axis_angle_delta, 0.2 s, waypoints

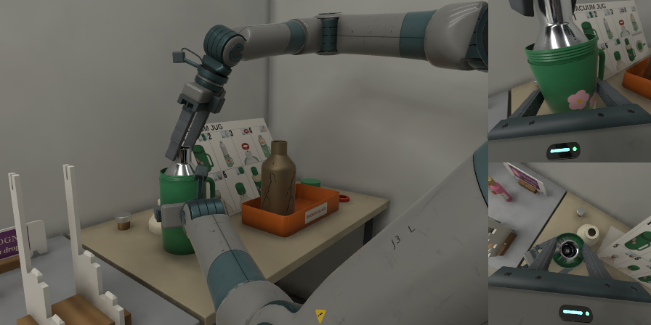R 698 -242 236, 45 0 -90, -1 -100 0, 64. L 705 -258 91, 59 -77 -24, -80 -61 0, 109. Camera 295 502 387, 31 -93 -21, -95 -31 0

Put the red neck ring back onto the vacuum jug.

right position: 0.0 0.0 -0.1; rotation: -0.58 0.82 -0.02 0.2
left position: 0.0 0.0 0.0; rotation: 0.52 0.84 -0.16 0.1; gripper: 9.9
